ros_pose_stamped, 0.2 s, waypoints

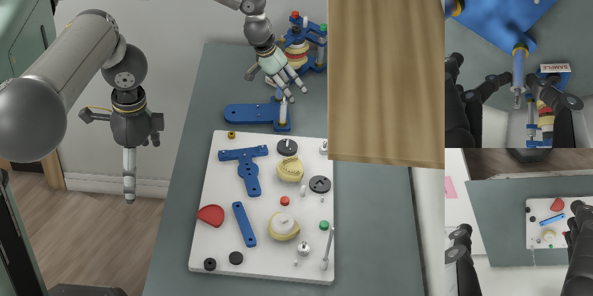R 351 -134 379, 0 0 -100, 0 100 0, 126, tips 0 -75 145, 23 74 147, 0 74 147, -23 74 147. L 623 522 88, 30 23 -93, -67 74 -3, 16, tips 0 17 144, 23 -77 145, 0 -16 146, -23 -86 142. Base. Camera 585 -939 1223, -6 72 -70, 100 9 0
right_pose: {position: {x: 0.3505, y: -0.1336, z: 0.3786}, orientation: {x: 0.000, y: -1.000, z: 0.001, w: 0.001}}
right_gripper: {position: 0.1261}
right_thumb: {thumb_x: 0.0000, thumb_y: -0.0753, thumb_z: 0.1451}
right_index: {index_x: 0.0230, index_y: 0.0736, index_z: 0.1467}
right_middle: {middle_x: 0.0000, middle_y: 0.0736, middle_z: 0.1467}
right_ring: {ring_x: -0.0230, ring_y: 0.0736, ring_z: 0.1467}
left_pose: {position: {x: 0.6233, y: 0.5220, z: 0.0880}, orientation: {x: -0.356, y: 0.914, z: 0.055, w: 0.185}}
left_gripper: {position: 0.0161}
left_thumb: {thumb_x: 0.0000, thumb_y: 0.0175, thumb_z: 0.1443}
left_index: {index_x: 0.0230, index_y: -0.0773, index_z: 0.1449}
left_middle: {middle_x: 0.0000, middle_y: -0.0164, middle_z: 0.1465}
left_ring: {ring_x: -0.0230, ring_y: -0.0860, ring_z: 0.1419}
base: {forward: 0.0000, left: 0.0000, turn_left: 0.000}

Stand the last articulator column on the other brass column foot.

right_pose: {position: {x: 0.3505, y: -0.1334, z: 0.3787}, orientation: {x: 0.000, y: -1.000, z: 0.000, w: 0.001}}
left_pose: {position: {x: 0.6235, y: 0.5220, z: 0.0874}, orientation: {x: -0.356, y: 0.914, z: 0.055, w: 0.185}}
left_gripper: {position: 0.0165}
left_thumb: {thumb_x: 0.0000, thumb_y: 0.0184, thumb_z: 0.1443}
left_index: {index_x: 0.0230, index_y: -0.0774, index_z: 0.1448}
left_middle: {middle_x: 0.0000, middle_y: -0.0164, middle_z: 0.1455}
left_ring: {ring_x: -0.0230, ring_y: -0.0865, ring_z: 0.1416}
base: {forward: 0.0000, left: 0.0001, turn_left: 0.000}
